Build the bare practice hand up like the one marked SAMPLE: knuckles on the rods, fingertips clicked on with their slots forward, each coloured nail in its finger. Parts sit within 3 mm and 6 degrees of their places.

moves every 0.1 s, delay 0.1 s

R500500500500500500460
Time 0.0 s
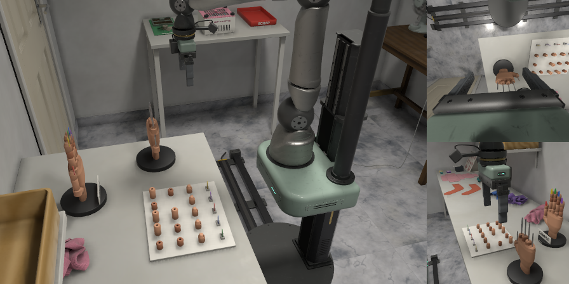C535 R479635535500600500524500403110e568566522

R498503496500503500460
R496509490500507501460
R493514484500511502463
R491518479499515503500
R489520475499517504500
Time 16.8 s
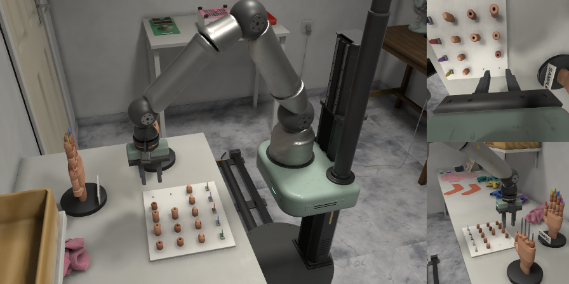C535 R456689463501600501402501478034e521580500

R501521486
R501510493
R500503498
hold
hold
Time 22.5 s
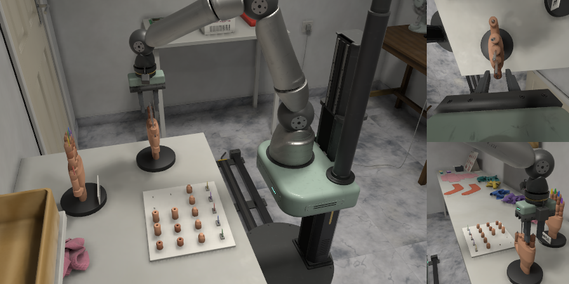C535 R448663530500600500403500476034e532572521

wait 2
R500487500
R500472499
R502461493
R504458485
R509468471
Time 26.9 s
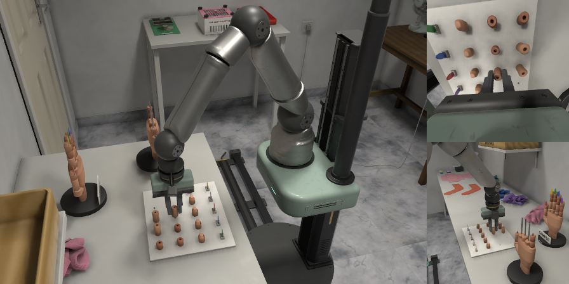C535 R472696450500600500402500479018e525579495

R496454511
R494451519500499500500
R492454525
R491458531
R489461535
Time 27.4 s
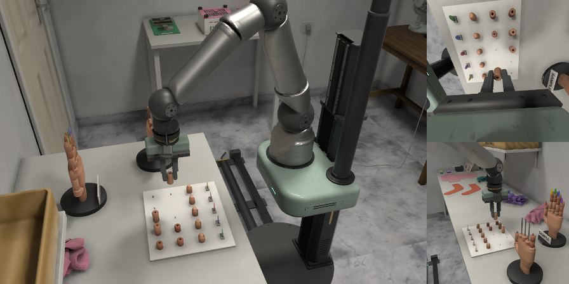C535 R469670462499600500402499478018e537571506

R488465539
R487468541501499499500
R487471543
R486473544500499500500
R486476545
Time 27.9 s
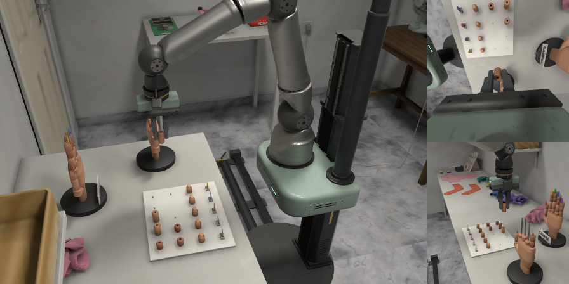C535 R461651488500600500403500477018e544569514

R486478546
R485481548
R485483549
R485487549501499500500
R486490547
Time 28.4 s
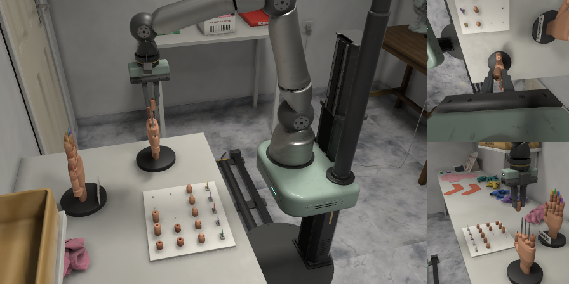C535 R453642512500600500403500476018e542569518

R488494539
R492497528
R496499514
R498500504
hold
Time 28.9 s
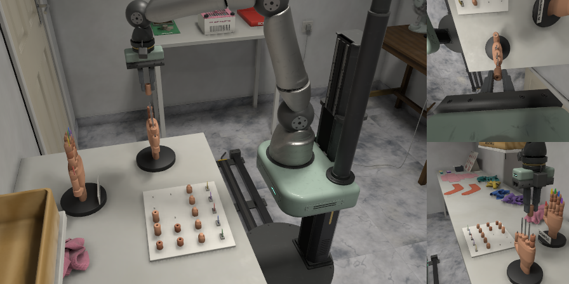C535 R449640525500600500403500476018e539570520

hold
R501508500500500500504
R501516500
R500517500
R500515499
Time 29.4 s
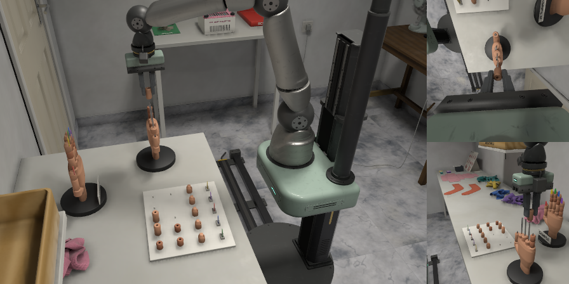C535 R449646525500600500403500476018e538570520

R500517499
R500521500
R500524500
R500526500
R500525500
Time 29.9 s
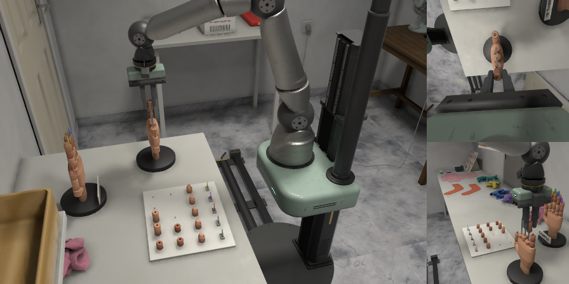C535 R449659525500600500403500476018e535571520

R500521500
R500511500
R500503500
hold
hold
R500500500500500500516
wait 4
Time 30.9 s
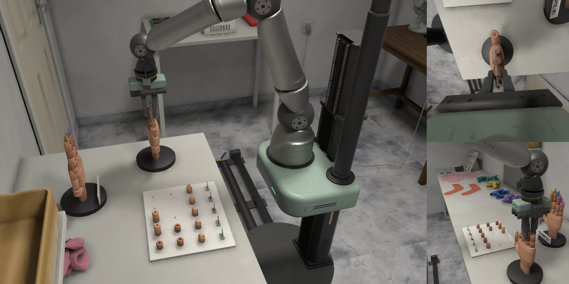C535 R449663525500600500403500476018e533572520

hold
hold
hold
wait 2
R500487500
R500472499
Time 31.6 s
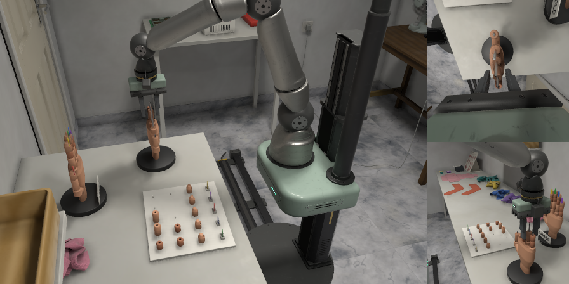C535 R449661525500600500403500476034e534571520

R501460496
R503455490
R507460477
R510472464
R512489456
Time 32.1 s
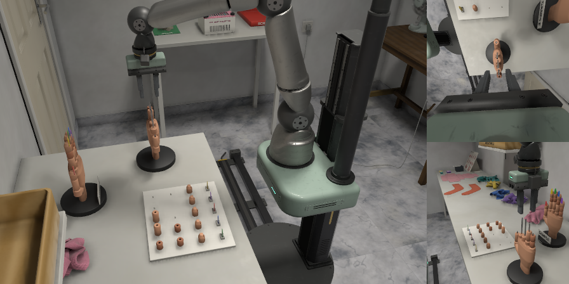C535 R452641515500600500403500476034e542569518

R514504453500501500500
R514514453
R513520454
R512524455
R513527456
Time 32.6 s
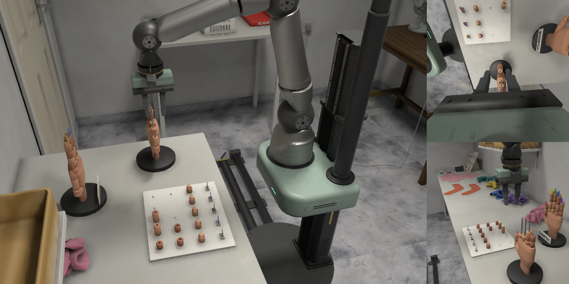C535 R460648489500600501403500477034e544569514

R512529458499501500500
R511530460
R512531460
R512532461
R511533462
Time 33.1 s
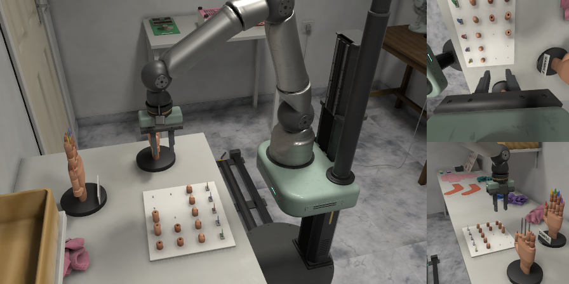C535 R467665466500600500403500478034e539571507

R510534463e482508485
R510535464500501500500e480510484
R510536464
R510536465
R509535468
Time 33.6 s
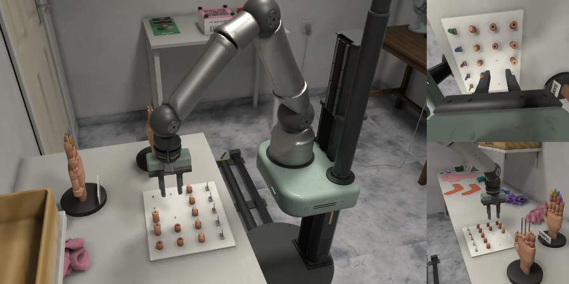C535 R473685446500600501402500479034e529577496

R507529476
R505521484
R503511492
hold
hold
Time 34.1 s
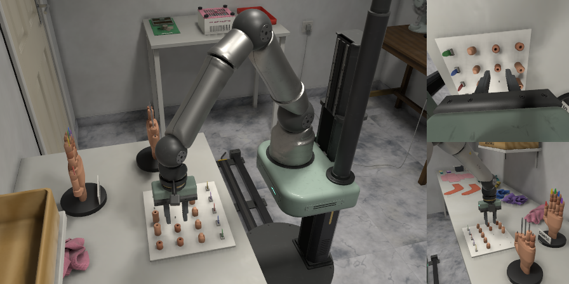C535 R475695438500600500402500478034e525581490

hold
R500509500
R500518500
R500521500
R500517500500501500500
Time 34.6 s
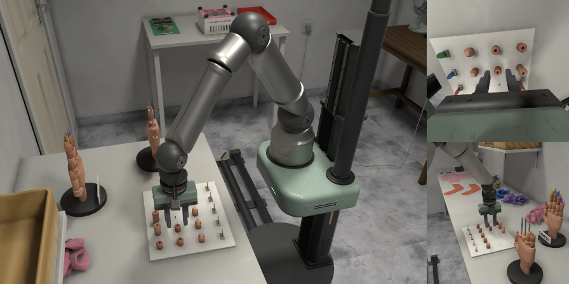C535 R475702438500600500402500479034e522583488

R500510500
hold
R500500500
R500500500500500500466
hold
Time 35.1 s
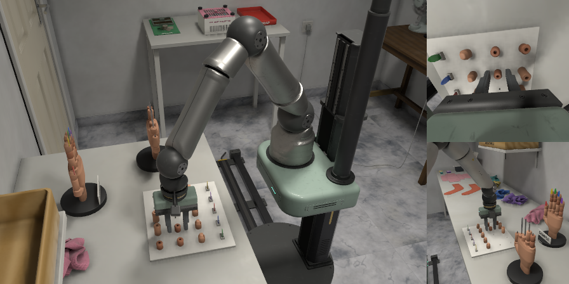C535 R475704438500600500402500479017e521584487

hold
hold
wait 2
R500488500
R499474501
R498462506
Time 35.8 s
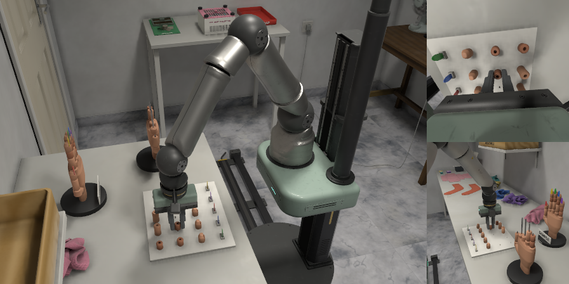C535 R475696439500600500402500479017e523582489

R496455511500499500500
R495453520
R492456528
R490461533
R489464537
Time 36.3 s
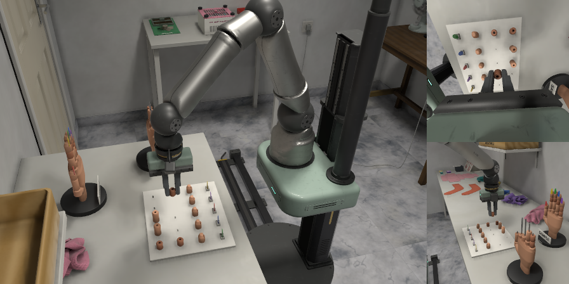C535 R471674451500600500402500479017e534573501

R489468540500499500500
R488470542
R487473543
R487475544
R487477546
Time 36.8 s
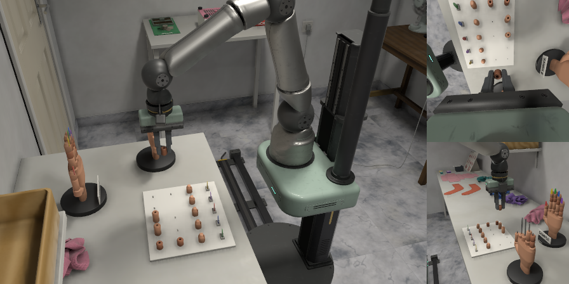C535 R464656477500600499403500478017e542569511

R487479547501499500500
R486482548
R485483548
R486485549
R486487549500499500500
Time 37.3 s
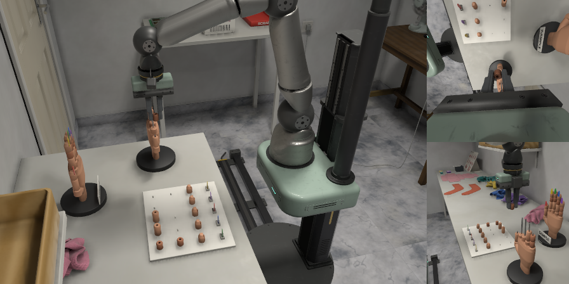C535 R456646504500600500403500477017e544569516

R486490549
R486493547
R488496538
R492499527
R496499514
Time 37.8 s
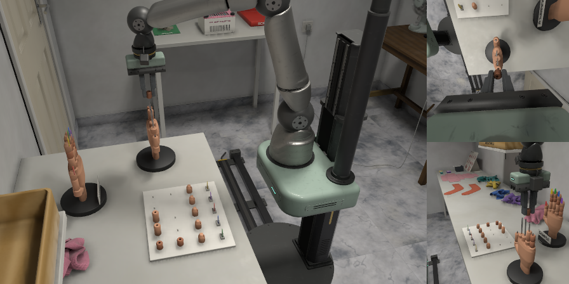C535 R450644524500600500403500476017e539570520

R499499504
hold
hold
R500507499500500500504
R500514500
R500515500
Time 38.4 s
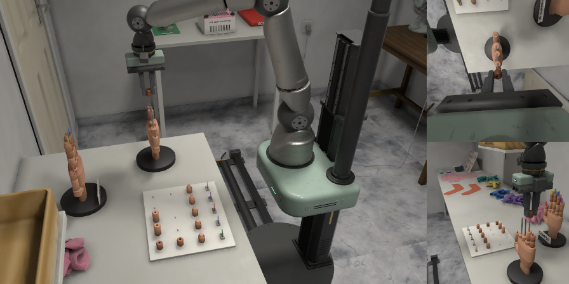C535 R450646525500600500403500476017e538570520

R500513500
R500513500
R500515500
R501516500
R500515500
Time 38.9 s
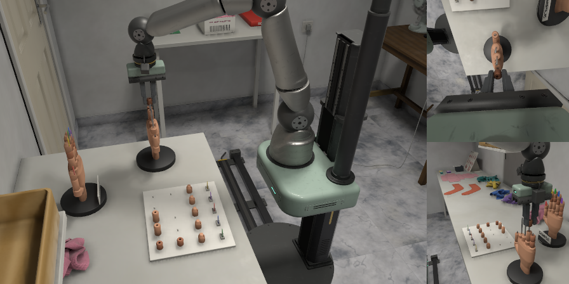C535 R449654525500600500403500476017e536571520

R500509500
hold
hold
R500500500500500500517
hold
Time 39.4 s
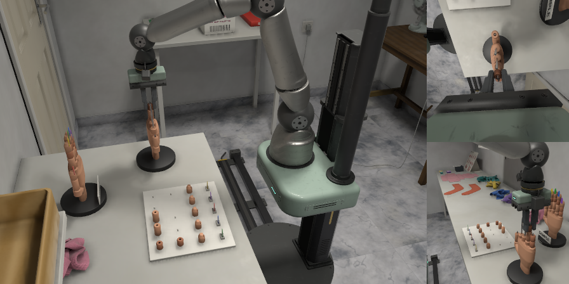C535 R450657525500600500403500476017e536571520

hold
hold
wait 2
R500487500
R500475497
R502473483
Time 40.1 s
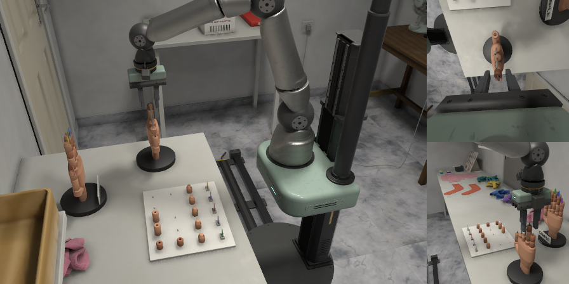C535 R450653525500600500403500476034e537570520

R503480468
R505494458
R505509454
R505517453500501500500
R505521454
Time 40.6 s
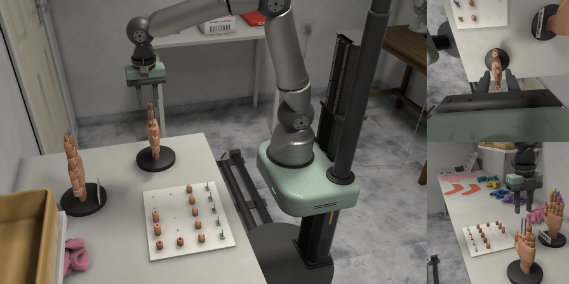C535 R452649504500600500403500476034e539570515

R505523455
R505525456
R505526457500501500500
R505528457e485506489
R505529458
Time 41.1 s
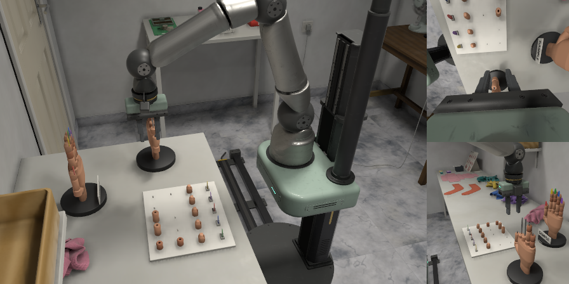C535 R455665477500600501403500478034e533572509

R505529460499500500500
R505530460
R504532462500501500500
R504533464
R504533467
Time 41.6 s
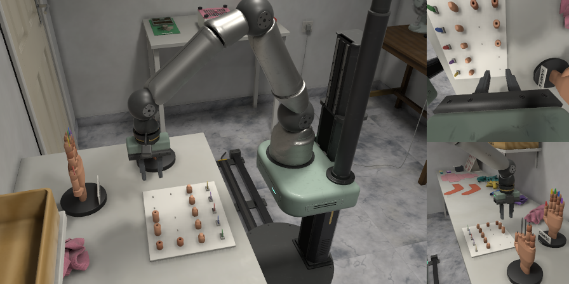C535 R458682455500600501402500479034e524579498

R503528475
R501521484
R501510493
R500503498
hold
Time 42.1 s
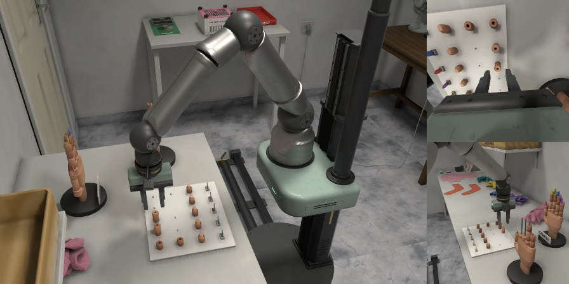C535 R459692448500600501402500479034e519583492

R500500500
R500501500
R500510500
R500520500
R500523500
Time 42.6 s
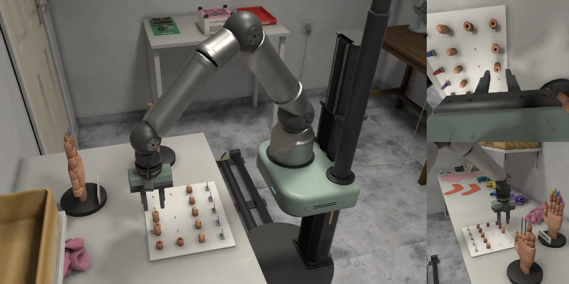C535 R459695448500600500402500479034e518584491

R500519500
R500511500
hold
R500500500
R500500500500501500466
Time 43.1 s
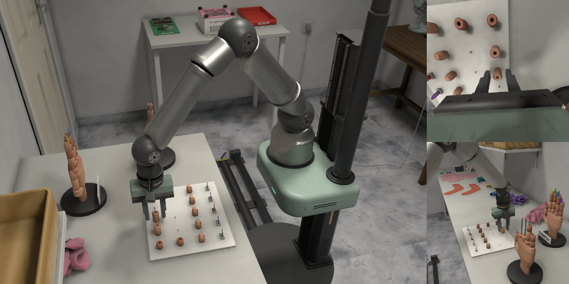C535 R459701447500600500402500479034e516586490

hold
hold
hold
hold
hold
R500489500
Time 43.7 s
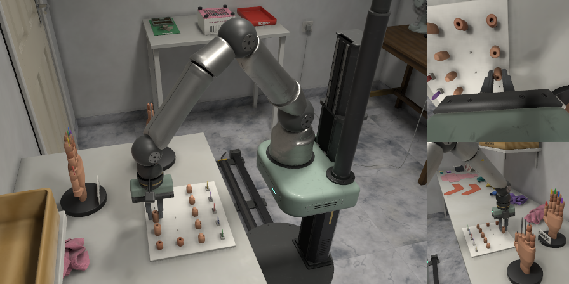C535 R459701447500600501402500479018e516586490

R500475501
R500462504500499500500
R499455509
R498453517
R497454523
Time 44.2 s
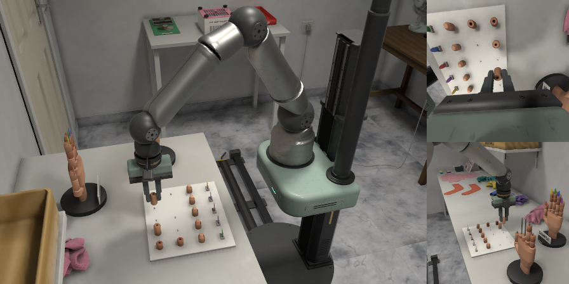C535 R458681452500600500402500478018e524579496

R497457529
R497460532500499500500
R496464536
R496466539
R495468541
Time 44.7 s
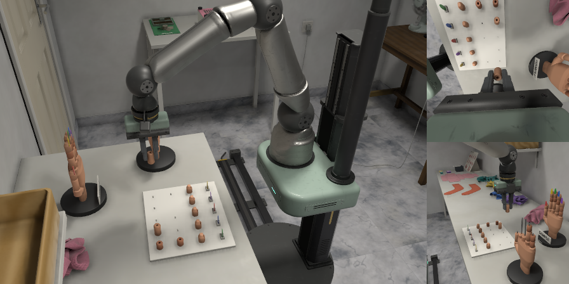C535 R456657473499600500403499478018e534572507

R495471543500499500500
R495474544
R495476546
R495479547
R495482548
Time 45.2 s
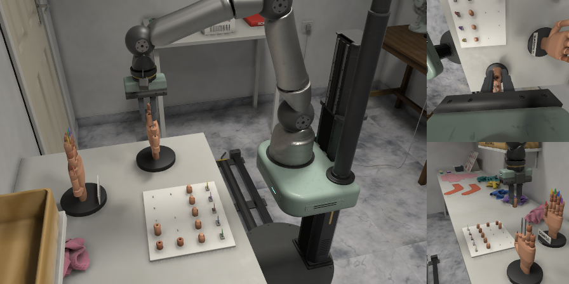C535 R453645496500600500403500477018e541569515

R495485548500499500500
R495489547
R495494538
R497497527
R499499514
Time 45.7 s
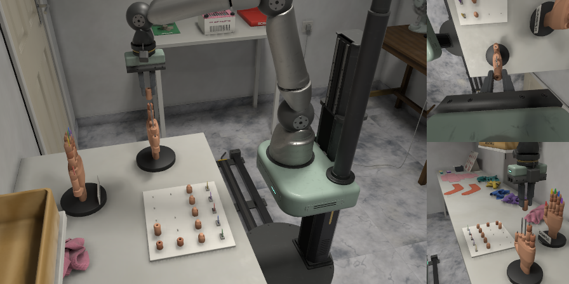C535 R451639518500600499403500476018e541569519

R500500504501500500500
hold
hold
R500508500500500500504
R500516500
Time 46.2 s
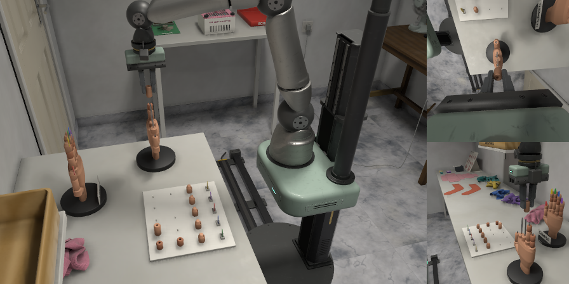C535 R451640519500600500403500476018e541569519

R500518500
R500515500
R500517500
R500520500
R500524500
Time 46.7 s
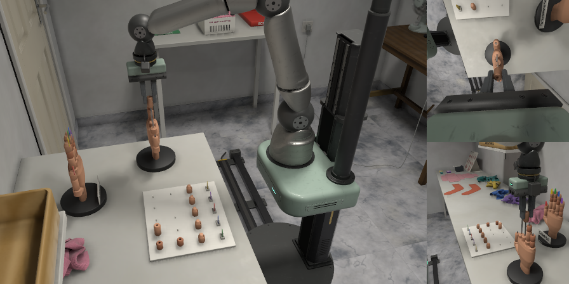C535 R451651519500600500403500476018e539570519

R500526500
R500525500
R500521500
R500512500
hold
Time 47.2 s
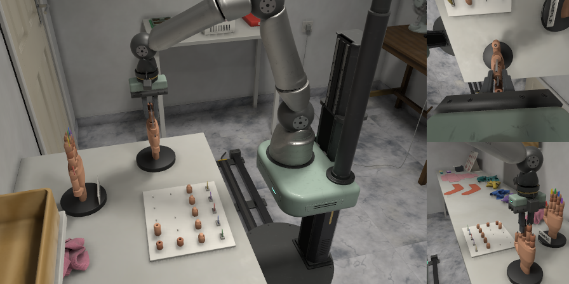C535 R451662519500600500403500476018e535571518

R500501500
hold
R500501500500500500516
hold
hold
hold
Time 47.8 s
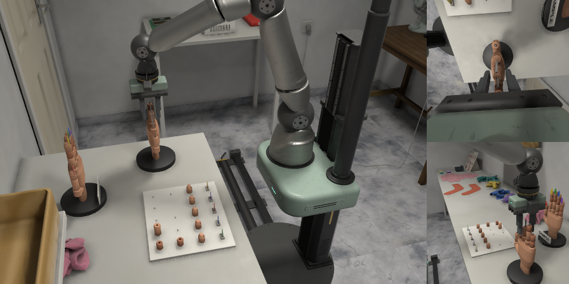C535 R451663519500600500403500476034e535571518

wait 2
R500486500
R500472498
R502462492
R504459483
R509469470
